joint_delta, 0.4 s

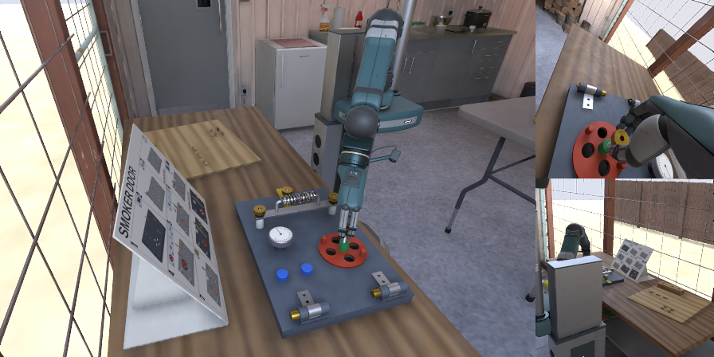R joints 39 46 75 21 0, 619 -433 98, 0 0 -100, 78 -63 0, 23, tips 15 28 124, 24 66 125, 6 67 125. Torso joints 630. Base. Camera 1093 -794 581, -80 28 -53, 32 95 1

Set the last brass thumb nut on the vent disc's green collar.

R501510503487499485t501511497i499494499m500494498 B500500500
